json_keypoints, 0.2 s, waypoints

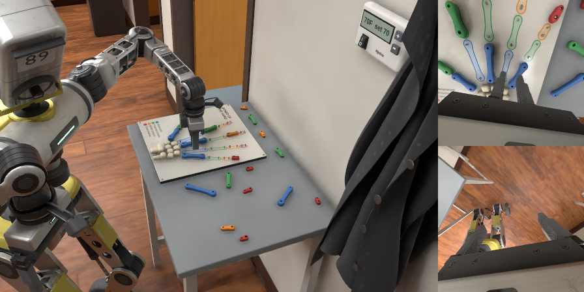R 264 -305 295, 0 0 -100, 0 -100 0, 110. L 320 352 60, 0 0 -100, 44 -90 0, 23. Base. Camera 644 -665 910, -18 76 -63, 97 24 1
{"right": {"points": [264.2, -304.5, 414.9, 264.4, -239.6, 294.9, 264.3, -369.6, 294.9]}, "left": {"points": [320.3, 351.1, 179.9, 329.7, 332.2, 59.9, 310.8, 370.9, 60.0]}, "base": [0.0, 0.0, 0.000]}

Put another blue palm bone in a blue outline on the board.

{"right": {"points": [263.9, -305.5, 414.7, 264.0, -240.4, 294.7, 263.9, -370.4, 294.6]}, "left": {"points": [338.7, 294.3, 175.8, 343.8, 273.7, 55.7, 333.7, 315.6, 55.9]}, "base": [-0.5, 0.0, 0.000]}
